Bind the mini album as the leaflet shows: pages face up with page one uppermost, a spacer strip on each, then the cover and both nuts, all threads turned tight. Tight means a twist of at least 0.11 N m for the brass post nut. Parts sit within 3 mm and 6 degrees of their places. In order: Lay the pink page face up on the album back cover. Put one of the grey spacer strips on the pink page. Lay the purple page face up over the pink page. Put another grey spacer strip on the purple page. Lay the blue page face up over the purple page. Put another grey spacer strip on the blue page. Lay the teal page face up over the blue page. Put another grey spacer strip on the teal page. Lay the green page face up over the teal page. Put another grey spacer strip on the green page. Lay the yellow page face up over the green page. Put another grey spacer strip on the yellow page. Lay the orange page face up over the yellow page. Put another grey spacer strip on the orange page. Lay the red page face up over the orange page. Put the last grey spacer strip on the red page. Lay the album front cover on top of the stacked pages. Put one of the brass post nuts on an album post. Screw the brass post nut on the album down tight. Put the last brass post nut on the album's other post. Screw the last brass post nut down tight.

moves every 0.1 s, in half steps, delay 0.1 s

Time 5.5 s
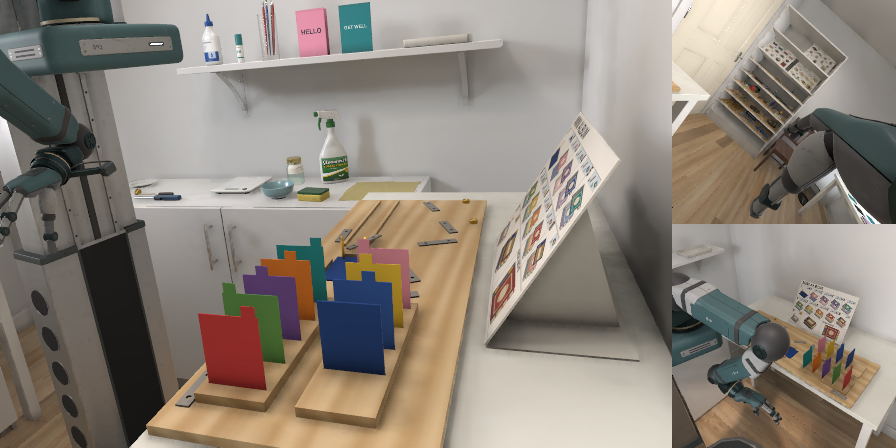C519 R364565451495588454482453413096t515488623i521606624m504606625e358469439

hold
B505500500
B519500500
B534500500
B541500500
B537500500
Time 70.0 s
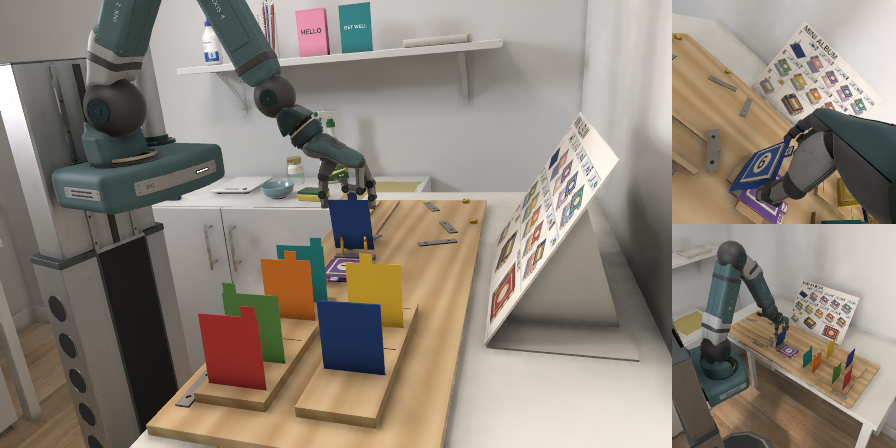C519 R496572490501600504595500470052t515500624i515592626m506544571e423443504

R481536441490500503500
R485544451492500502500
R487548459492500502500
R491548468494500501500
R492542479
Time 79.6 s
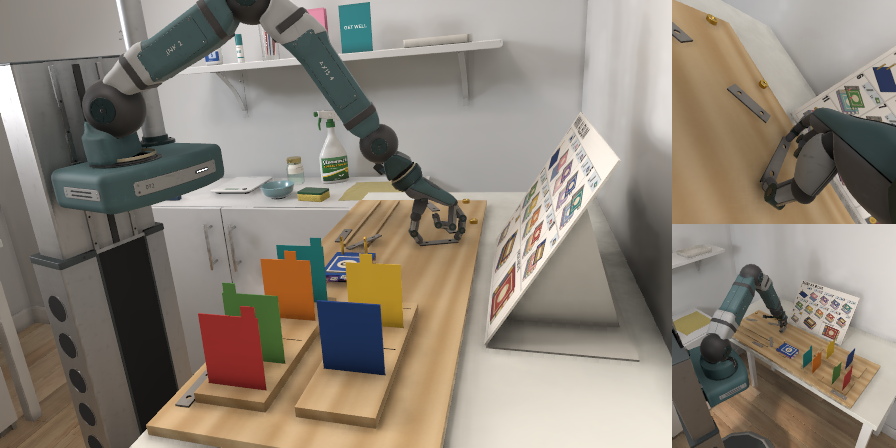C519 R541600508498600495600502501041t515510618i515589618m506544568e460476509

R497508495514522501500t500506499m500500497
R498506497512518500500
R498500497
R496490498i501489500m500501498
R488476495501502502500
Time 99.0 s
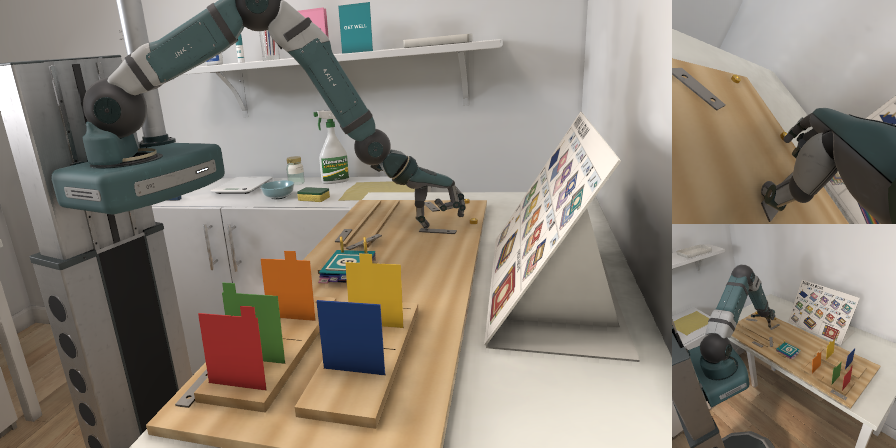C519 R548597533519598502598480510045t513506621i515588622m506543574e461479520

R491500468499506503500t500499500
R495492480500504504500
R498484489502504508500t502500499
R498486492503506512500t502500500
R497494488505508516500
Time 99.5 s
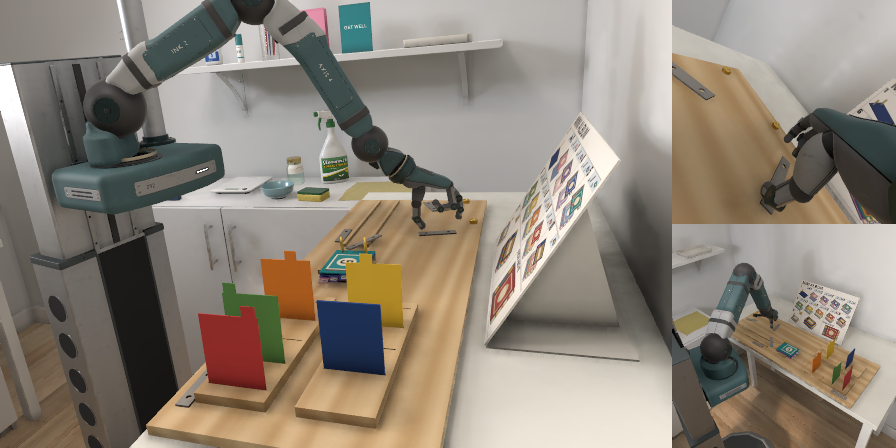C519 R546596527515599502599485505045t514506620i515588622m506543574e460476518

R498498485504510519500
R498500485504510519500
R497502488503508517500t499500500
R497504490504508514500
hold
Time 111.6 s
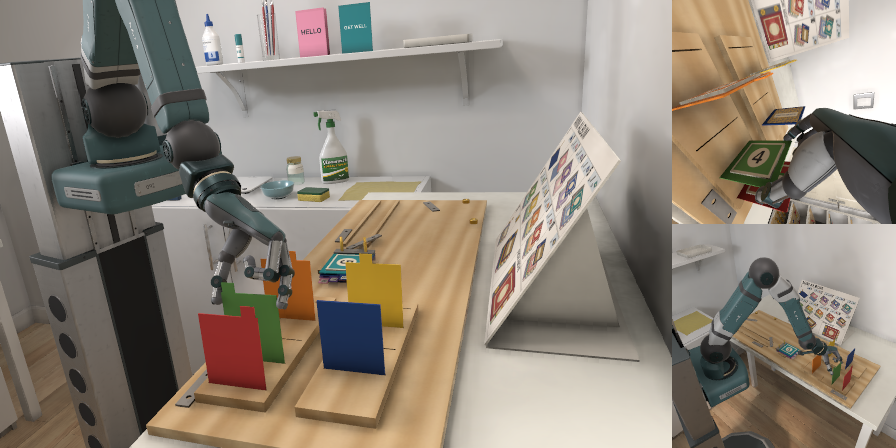C519 R462576406484584448595499469053t515500624i515592626m506544572e418452471

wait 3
R498498497501500502500
R496494493
R497480495501502502500m500500499
R499464498
R498440501
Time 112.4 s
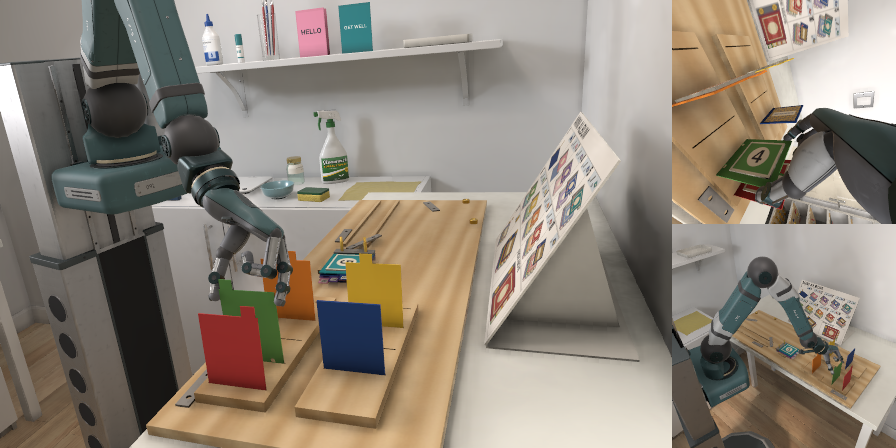C519 R461572405483584449595500469053t515500624i515592626m506544571e416449474

R500418500
R500402500
R502394503502500499500
R511402522505500497500
R522420545511500496500
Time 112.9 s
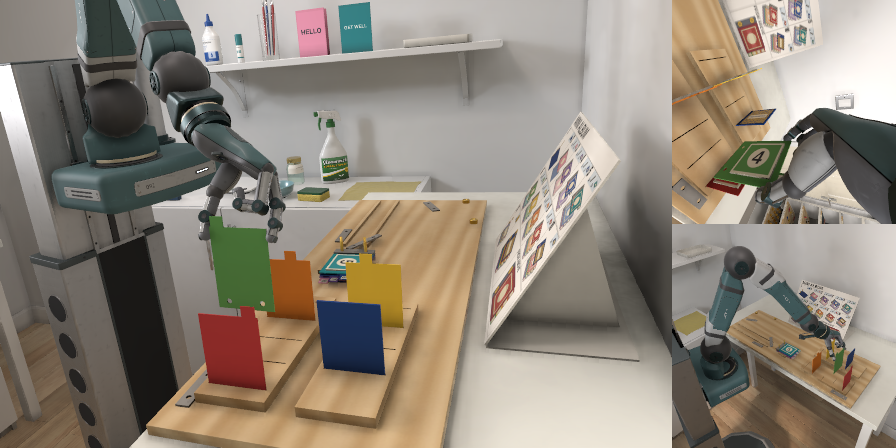C519 R462550406484585449595500469053t515499624i515592626m506544571e407441486

R533452571516500493500
R544480590520500490500
R549498599523500491500
R550502600524500493500
R551500602522498494500
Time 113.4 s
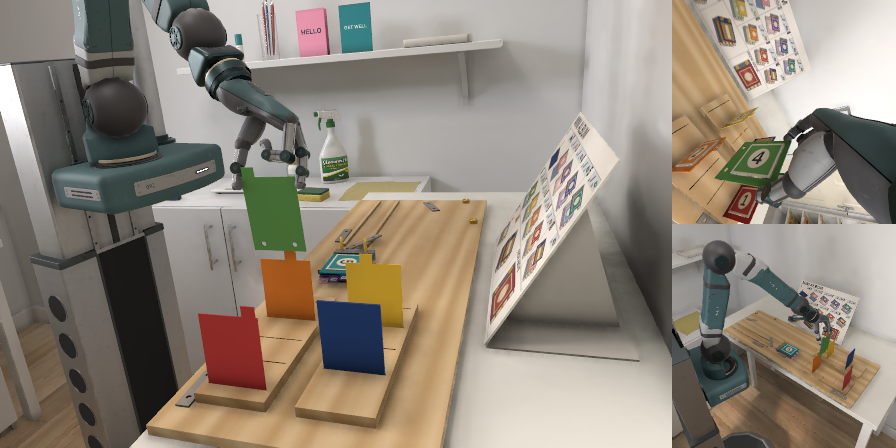C519 R473542430490593465595498469053t515499624i515592626m506544571e400436500

R552500604522498494500
R552504607522498494500
R552510607522500494500
R547516607522500494500
R543524607520500495500
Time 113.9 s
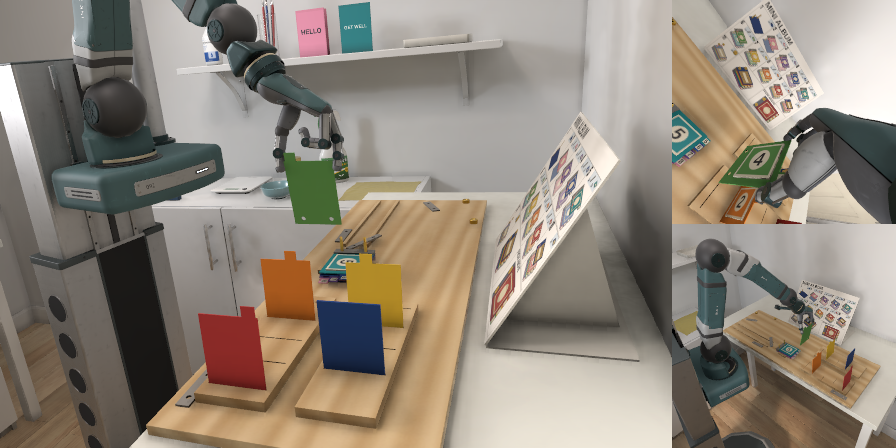C519 R485544456495598483595499470053t515499624i515592626m506544571e400436505

R538532608519500493500
R537538609519500493500
R536540607519500493500
R536542607519500493500
R534542608519500493500
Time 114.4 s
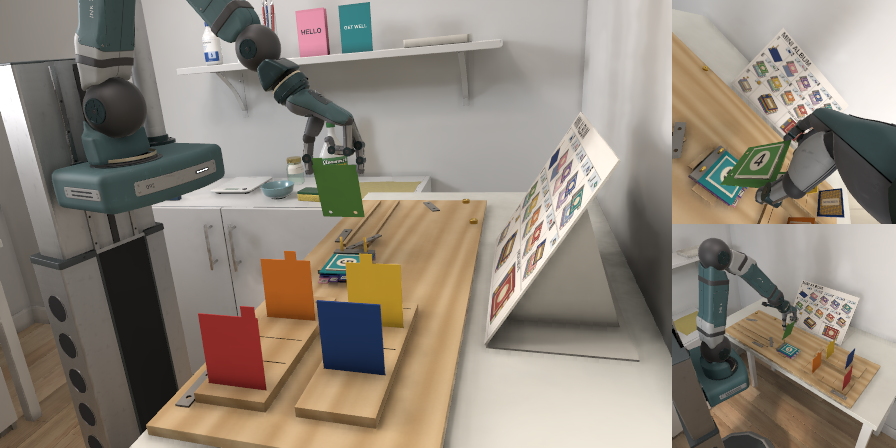C519 R493552480500600498595499470053t515499624i515592626m506544571e404436506

R532544604519498496500
R524554579515500498500
R514566547
R501564506502500499500
R491554473494500501500
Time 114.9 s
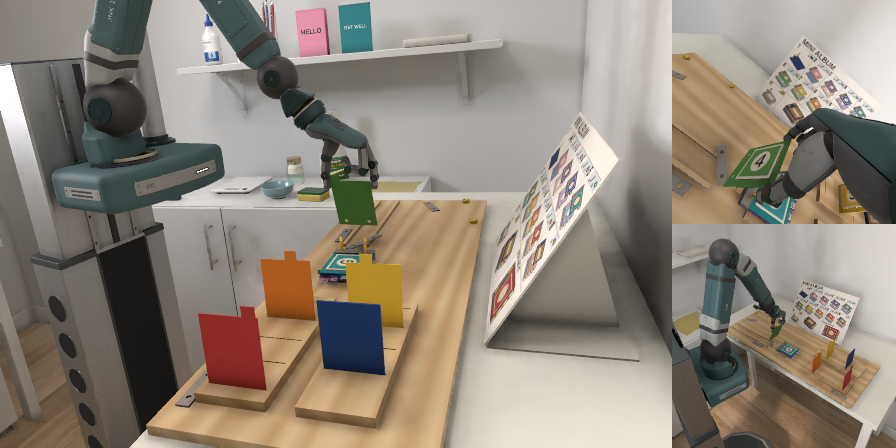C519 R498565498502600509595501470053t515499624i515592626m506544571e417440507

R483536447489500502500
R479526438488500503500
R480528435488500503500
R480536440489500504500
R484546446490500503500
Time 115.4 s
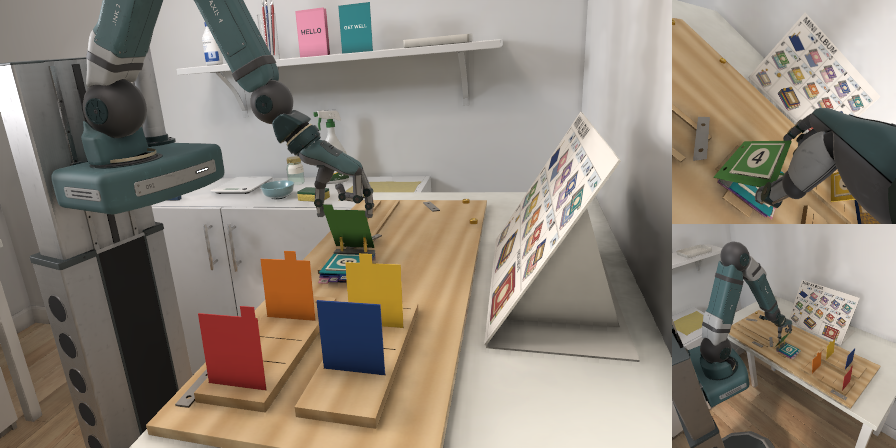C519 R494575484500600500595500470053t515499624i515592626m506544571e425444502

R486550457492500502500
R491548468494500501500
R492542479
R496526489
hold
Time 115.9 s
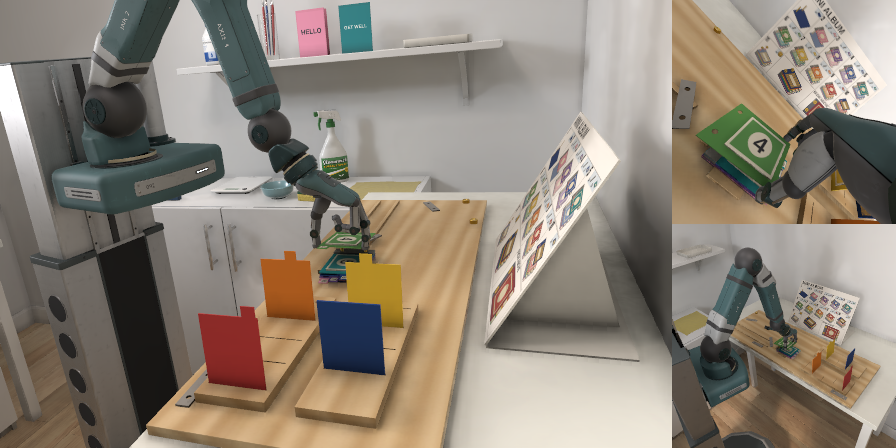C519 R491586476498600495595501470053t515500624i515591626m506544571e434451495

hold
R499498498
hold
R499500498500500500500
Rt500503501
hold
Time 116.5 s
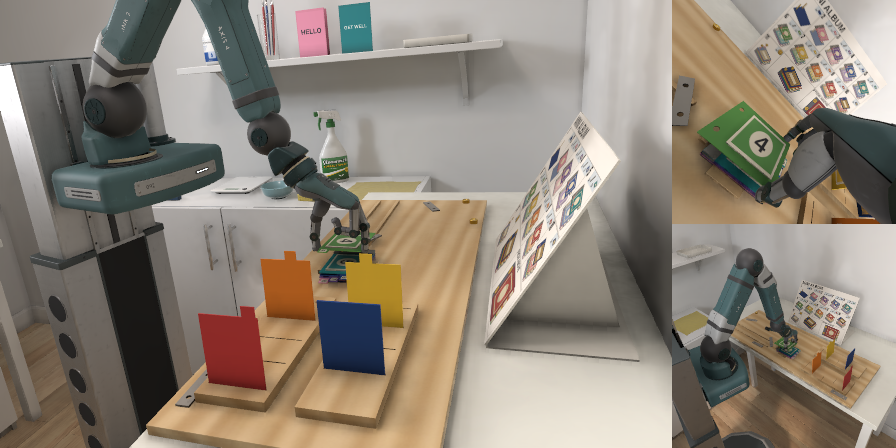C519 R491587475498600495595500470052t515500624i515591626m506544571e435451494

hold
hold
hold
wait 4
R499498494498498501500
R497498488498498504500t499501500
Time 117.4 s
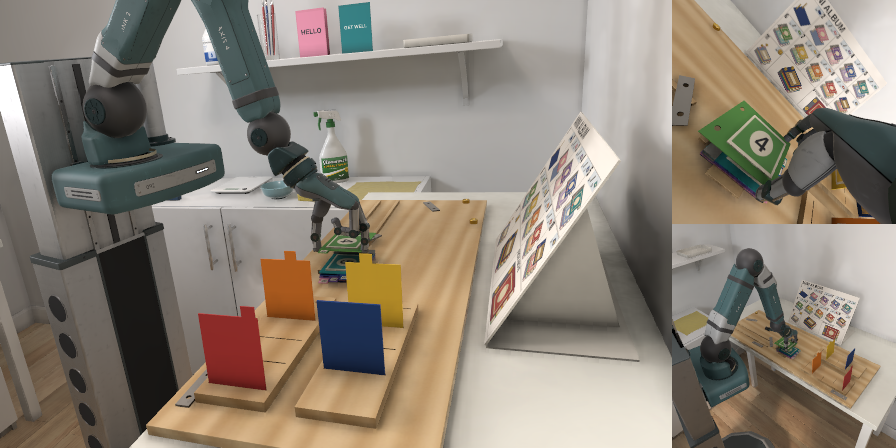C519 R491587475498600495595500470051t515501625i515591626m506544571e435451494

R498498485498498504500
R498498485498498504500
R499498487498498504500t500501500i500499500
R499500491
Rm500500501
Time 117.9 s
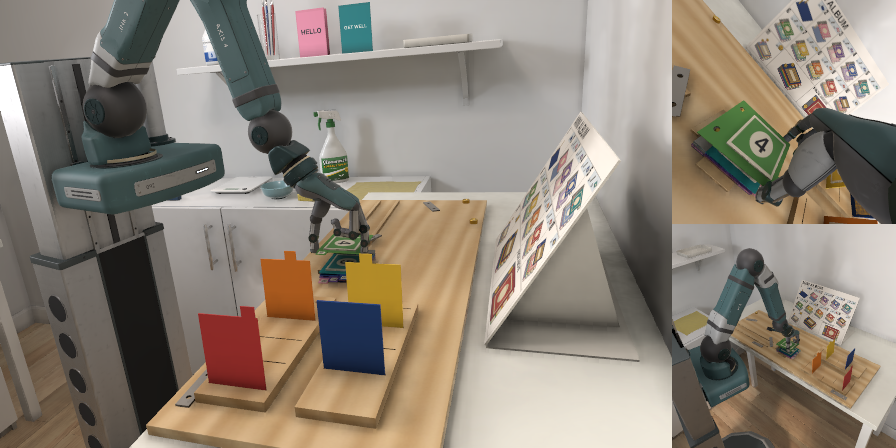C519 R491586472495600493596503472053t515500625i515592626m506544571e434451493

R501502497
R497504499
R496504500
R498506501
R501510502
